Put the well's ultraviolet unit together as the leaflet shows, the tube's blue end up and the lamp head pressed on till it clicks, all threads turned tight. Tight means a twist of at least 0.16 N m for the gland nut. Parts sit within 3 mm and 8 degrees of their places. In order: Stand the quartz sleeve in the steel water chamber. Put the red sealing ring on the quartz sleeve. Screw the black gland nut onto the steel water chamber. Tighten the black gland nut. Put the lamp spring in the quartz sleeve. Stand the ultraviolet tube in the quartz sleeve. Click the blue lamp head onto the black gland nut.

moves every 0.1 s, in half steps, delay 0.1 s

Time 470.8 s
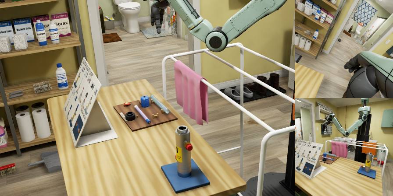C524 R504610713492600506486493599115t519487648i527625649m505626650r484626645e572617658

hold
Rm500498500
Ri497500500m500477498r500488501
Ri495500500m501448482r500451492
Ri494500499m502437455r502431465
Ri495500499m502457451r503444438
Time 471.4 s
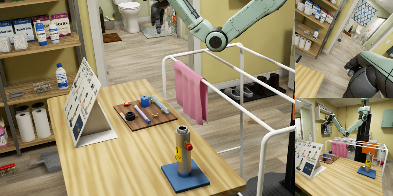C524 R504610713492600506486493599104t519487648i524625649m505596645r484604646e572617658

Rm502483467r504476447
hold
Rm500498492r500499493
Rm500499494r500500498
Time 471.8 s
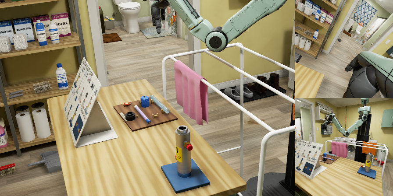C524 R504610713492600506486493599080t520487647i520620650m508553595r487549582e572617658

R500494500m500500496
R500482500e500482500
R500466500e500464500
R501454498e500456500
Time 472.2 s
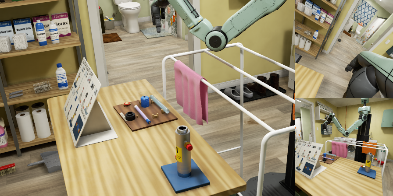C524 R503608713492600506486493599080t520487647i520620650m508552589r487549580e572615658

R503448499e497454501
R500452500e497456501
R500460500e500460500
R500470500e503464499
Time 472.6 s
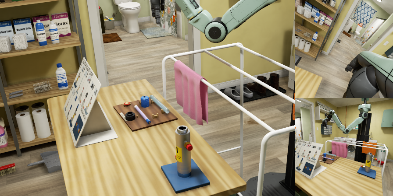C524 R504597713492600506486493599080t520487647i520620650m508552589r487549580e571605658

R500484500e505476498
hold
hold
R500498500
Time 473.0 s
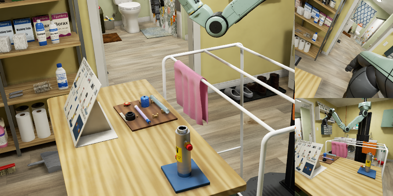C524 R504593713492600506486493599080t520487647i520620650m508552589r487549580e572600658

hold
Rt500501500i500501500
R502514486501490498500t500504501i500498500
R501536468502478494500t500507501i500494500
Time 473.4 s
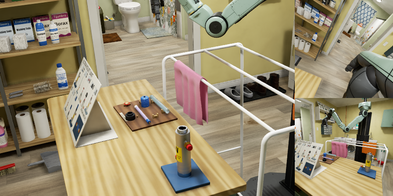C524 R504594713492600506485493599079t520488648i520620650m508552589r487549580e573601657

R500560448504464491500t500509501i500491500
R499576430505452487500t500510500i500491499
R502584423505448487500t500510500i500491500
R502588423505446487500t500510500i500490500
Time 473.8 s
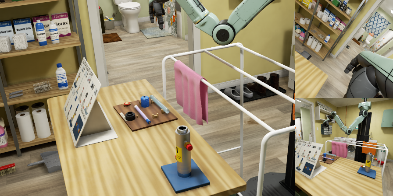C524 R504608700499600508455492589061t520500649i520608650m508552589r487549580e584613649

R502590423504444486500t500510500i500490500
R502590423504444486500t500511500i500489500
R502590423505446487500t500511500i500490500
R501590420506446485500t500510500i500489500
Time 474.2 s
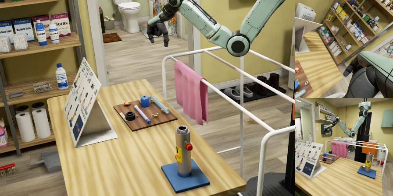C524 R505626685504599513425495566044t520511649i520597650m508552589r487549580e594621643

R501588420504446486500t499510500i500490500
R501590420504446486500t500510500i500495500
R503590421504446486500t500499500
R503590421504444486500t501508499i501488498m500500498r500500498
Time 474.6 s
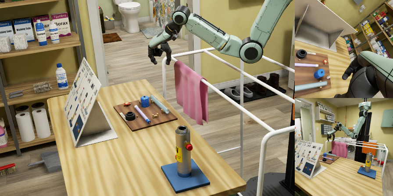C524 R506648666509597522403504525024t519525649i520585650m508552589r487549580e608628635

R502588423504444486500t500501500i500498500m500500501r500499500
R504588424504446486500t500504500m500500501r500500501
R504578430503452488500t500508499i501495499m500501500r499500500
R503568441502460490500t500502500i500501500m500501500r500500501
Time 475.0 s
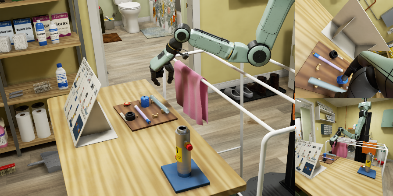C524 R507665651510595529402514488020t520527649i520581650m508552590r487548579e612629633

R502552455501468492500m500500501
R501538468500476494500
R500522480499486497500
Rr500500499
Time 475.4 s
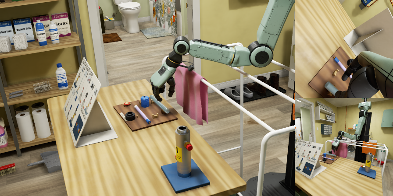C524 R507678640508594533410521463018t520530649i520582650m508553590r487548580e613629631

hold
hold
R501512503
R501528507500502500500
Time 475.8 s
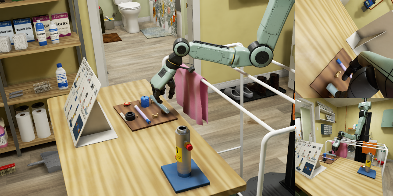C524 R507678639508594533410521462019t520530649i520582650m508553590r487548579e613629631

R502542510
R502546510
R503544508
R502540505
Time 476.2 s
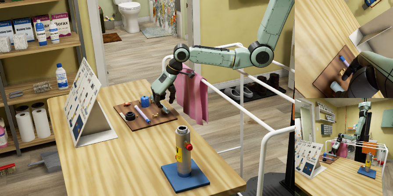C524 R508687641508594533410521463019t520530649i520582650m508553590r487548579e614630631

R501532503
R500522500
R500510500
hold
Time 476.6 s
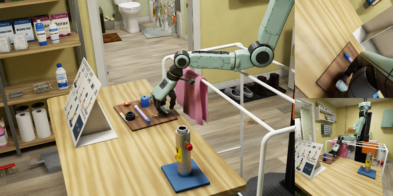C524 R508694642508594533410521463019t520530649i520582650m508553590r487548579e614630631

hold
R503500499
R503502499t500502500i500499500
Rt500505500i500496500
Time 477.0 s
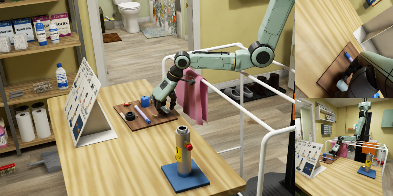C524 R508694642508594533410521463019t520530649i520582650m508553590r487548579e614630631

R500500500500502500500
Rt500505500i500496500
Rt499504500i500496500
Rt499504500i500496500
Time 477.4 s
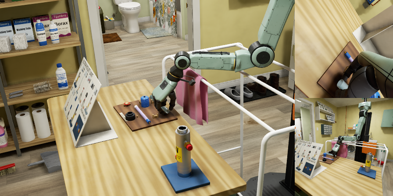C524 R508694642508594533409521463011t520536649i521578650m508553590r487548579e614630631

Rt500504500i501495500
Rt501506498i501494498m500500499
Rt502518494i503482494m500500496r500501497
Rt503530488i505471488r500500496
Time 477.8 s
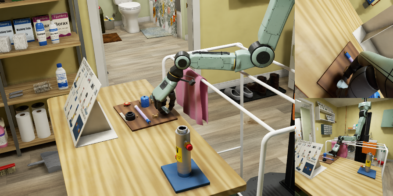C524 R508694642508594533409521463007t520538649i521575650m508553590r487548579e614630631

R500496500498500499500t504532487i506469487m500500496
R498476506489500495500i506469486m500500496r500500497
R495450513477500492500m500500496r500500497
R491424520464500487500m500500496r500500497
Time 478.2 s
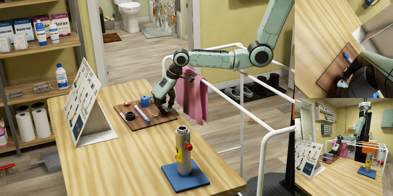C524 R508691642511596527410521462005t519540648i521575650m508553584r487549574e613630632

R490402524456500481500m500500496r500501497
R488386528458500482500m500500496r500501497
R488378529463500484500
R490374524465500485500m500500497r500501497
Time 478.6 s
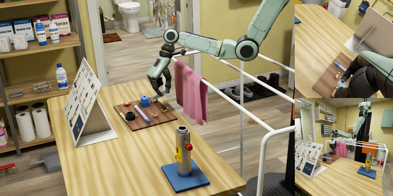C524 R506666647523597495412518455005t519540648i521574650m508553578r487549570e598623643

R492376509467500486500
R497392471471500488500
R502408434474502489500m500501499r499502499
R506422409476502490500
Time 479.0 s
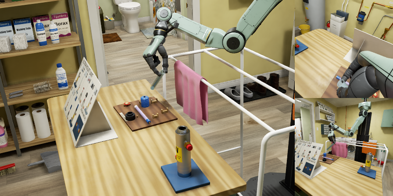C524 R506644643530592475414515452005t519540648i521574650m508553576r487551568e589617648

R509430397478502491500
R509436395477502492500
R509440395477502492500
R508444393477502492500
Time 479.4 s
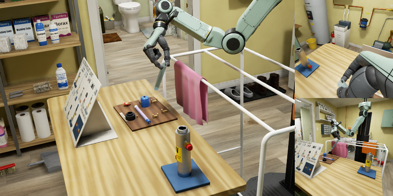C524 R508628620535585460414512451005t519540648i521574650m508554576r486552567e587616644

R509446391477502492500
R510450389477502492500
R510452389477502492500
R510454389475502492500
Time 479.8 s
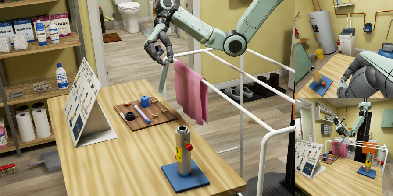C524 R511615592539574445414509450005t519540648i521574650m508554576r486552567e586617634

R509456387474504494500
R509460387474504494500
R510462385475502492500
R510466383477502492500
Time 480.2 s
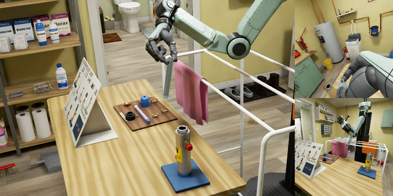C524 R513605566543560433414505450005t519540648i521574650m508554576r486552567e587617626

R510470383476504494500
R510474383474504494500
R512478385475504492500
R509486397477504492500
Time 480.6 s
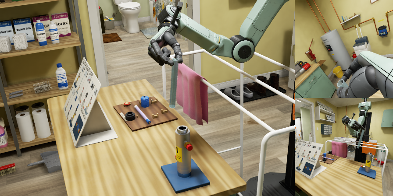C524 R516599539545545423413502451005t519540648i521574650m508554576r486552567e589618617

R506492414481504494500
R505506441488504497500
R502518468492504499500t506531488i506469487
R500516489
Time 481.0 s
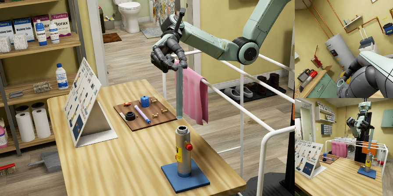C524 R517599525545536418412500452005t519540648i521574650m508554576r486552567e592619612

hold
hold
hold
R499506497496500498500
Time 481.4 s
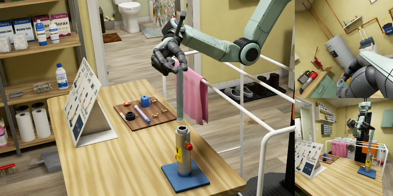C524 R517600525544535418412500452006t520540648i521574650m508554576r486552567e592619612

R499512497493500497500
R498512499492500494500
R498510499493500495500
R500506500496500498500
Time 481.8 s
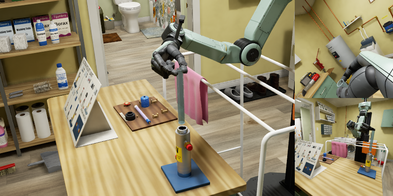C524 R517602524546530416412500452006t520540648i521574650m508554576r486552567e593620613

hold
hold
hold
R500500500
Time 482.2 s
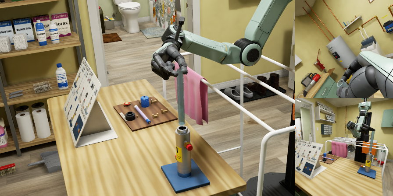C524 R517602524546529416412500452006t520540648i521574650m508554576r486552567e594620613

R500504500
R500510500
R500510500
R500510500499500497500
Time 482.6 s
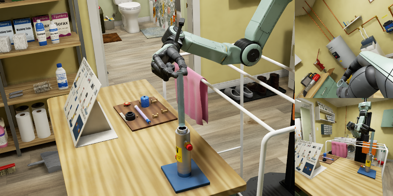C524 R517604524546529416412499452006t520540648i521574650m508554576r486552567e594620613

R500510500
R500510500500500500500
R500508500
R500508500
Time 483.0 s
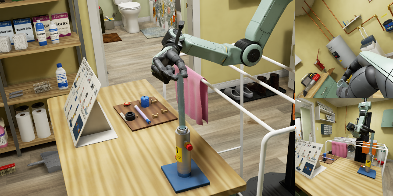C524 R517606524546528416412500452006t520540648i521574650m508554576r486552567e594621613

R502508501
R502510501
R500510500
R500506500
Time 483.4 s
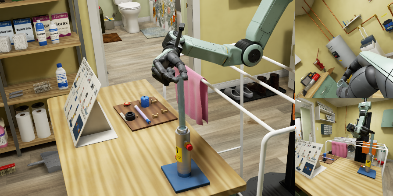C524 R517608524546528416412500452006t520540648i521574650m508554576r486552567e595621614

hold
hold
R500516500
R500534500t504525491i505474490
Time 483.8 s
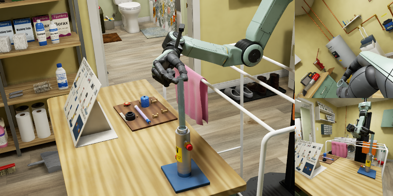C524 R517610524546528416412500452006t520540648i521574650m508554576r486552567e596621614

R500550500t504520493i504478492
R500560500502500501500t503517495i503481494
R500566500t502515496i501483495
R500566500t502513496i501485495
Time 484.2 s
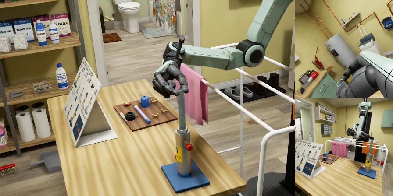C524 R517621524546529416412500452006t521539648i522575650m508554576r486552567e597622614

R502568501t502513496i502486495
R499568502t502512497i502487496
R499566502t502512497i502488497
R500560500t502511497i502489497
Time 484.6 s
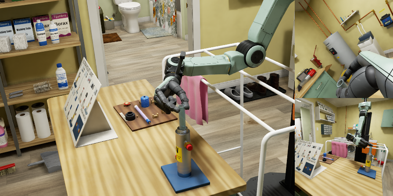C524 R517636524546529416412500452007t520538648i521574650m508554576r486552567e598623615

R500552500
R500542500
R500530500t502510497
R500520500t502508498i501491497
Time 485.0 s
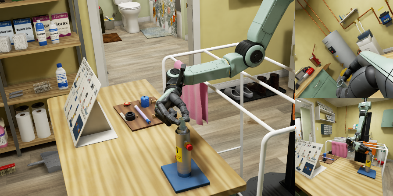C524 R517647524546528416412500452007t520538648i521575650m508554576r486552567e598622614

R502510501t500503499i500497499
Rt499500500i500501500
R500500500t500499500
Ri500501500
Rt501499500
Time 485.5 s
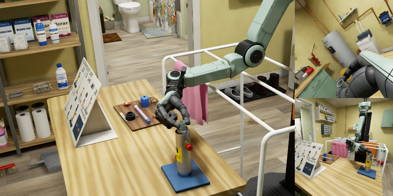C524 R517649524546529416412500452010t520536649i521577650m508554576r486552567e597622614

Rt501497500i500503500
Rt500493500i499506500m500499504r500498503
Rt500492500i499507500m500499507r501497507
Rt499494500m500500507r501497508
Rm499500507r500499507
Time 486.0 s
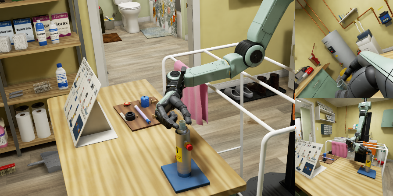C524 R517649524546529416412500452019t520530649i520583650m508553580r486550571e597622614

Rm500500503r500499505
Rm500500503r500500503
Rm500500503r500500502
hold
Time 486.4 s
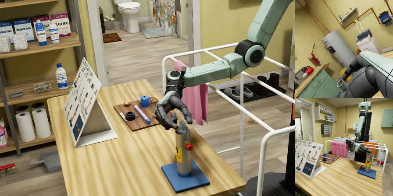C524 R517649524546529416412500452023t520527649i520585650m508553586r487548579e597622614

Rm500500502
Rm500500502
R498496504t500498500i500501500
R490480519
R480466542500502500500i499501500
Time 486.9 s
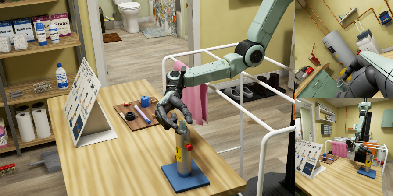C524 R517649524546529416412500452023t520527649i520585650m508553590r486549580e597622614

R469460569503510497500
R466466592509518495500
R466484605511528494500
R468500610514538493500
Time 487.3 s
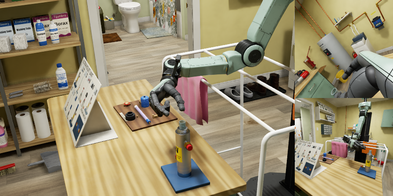C524 R509641542537532413408504462025t519526649i519586650m508553590r486549580e601625622

R470510611516540494500
R471514609516540494500
R469518609516542494500
R469522609517542492500
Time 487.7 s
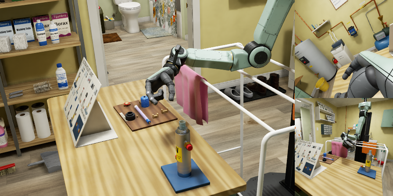C524 R502643563515540410401511489025t520526649i519586650m508553590r486549580e609628627

R469524609517540492500
R468524606516540494500
R468528606517542492500
R469530604518542493500
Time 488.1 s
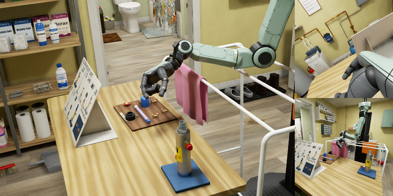C524 R494648588489550414404516522025t519526649i519586650m508553590r486549580e615630630

R468532602518540494500
R468536602517540492500
R468538602517540492500
R466538601518540493500
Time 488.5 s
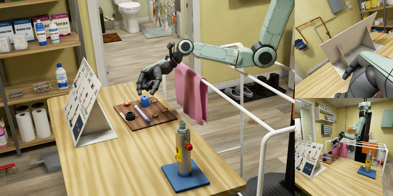C524 R486655612468561428416517552025t519526649i519586650m508553590r486549580e616630631

R467542599518540493500
R468542597518540494500
R468546597518540494500
R466548596518540493500
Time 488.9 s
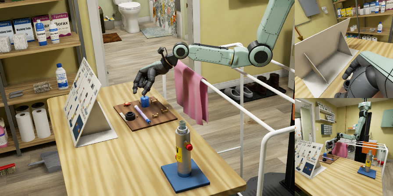C524 R477666638451572451439513578025t519525649i519586650m508553590r486549580e610629633

R467550593517540492500
R469548589516538494500
R472544577516532494500
R475538563513526495500
